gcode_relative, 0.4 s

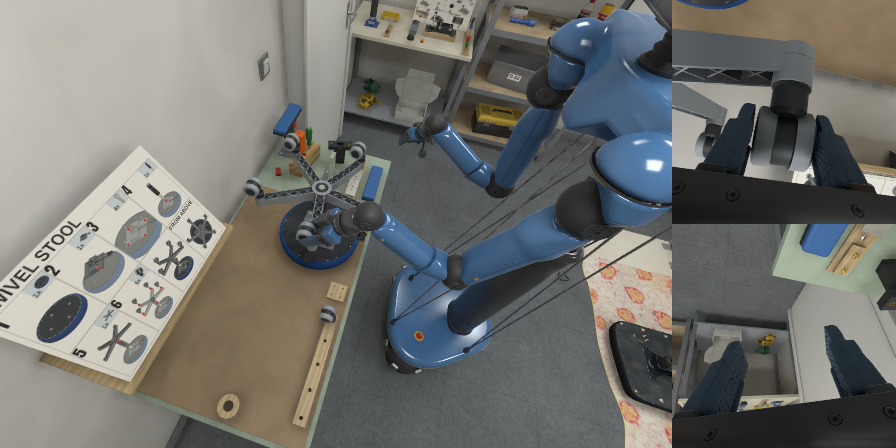R 367 -430 263, 23 -52 -82, 91 41 0, 72. L 644 194 350, 71 -3 -70, 3 100 0, 52. Base. Camera 508 678 1129, 7 -57 -82, -97 -22 7

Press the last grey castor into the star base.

T2 G91 G1 X-3.5 Y0.2 Z5.9 A0.0 B0.0 C0.0 S68.4
